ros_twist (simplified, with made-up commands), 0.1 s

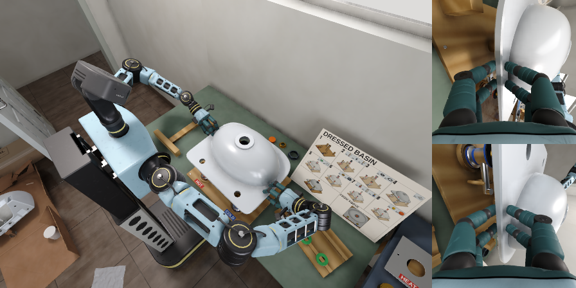R 376 -436 178, 0 86 -52, -1 52 86, 10, tips 19 -15 131, 19 11 129, -19 10 128, -19 -16 132. L 421 -54 179, 1 -89 -46, 0 -46 89, 8, tips 19 7 127, 19 -17 131, -19 -16 132, -19 8 128. Base. Camera 22 -597 1013, 35 47 -81, 74 -67 -7

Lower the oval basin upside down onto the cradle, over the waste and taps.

right_twist: {linear: {x: -0.002, y: -0.002, z: -0.035}, angular: {x: 0.00, y: 0.00, z: 0.00}}
right_gripper: {position: 0.000}
right_thumb: {thumb_x: 0.000, thumb_y: 0.000, thumb_z: 0.000}
right_index: {index_x: 0.000, index_y: 0.000, index_z: 0.000}
right_middle: {middle_x: 0.000, middle_y: 0.000, middle_z: 0.000}
right_ring: {ring_x: 0.000, ring_y: 0.000, ring_z: 0.000}
left_twist: {linear: {x: 0.006, y: 0.000, z: -0.037}, angular: {x: 0.00, y: 0.00, z: 0.00}}
left_gripper: {position: 0.000}
left_thumb: {thumb_x: 0.000, thumb_y: 0.000, thumb_z: 0.000}
left_index: {index_x: 0.000, index_y: 0.000, index_z: 0.000}
left_middle: {middle_x: 0.000, middle_y: 0.000, middle_z: 0.000}
left_ring: {ring_x: 0.000, ring_y: 0.000, ring_z: 0.000}
cmd_vel: {linear: {x: 0.000, y: 0.000}, angular: {z: 0.00}}
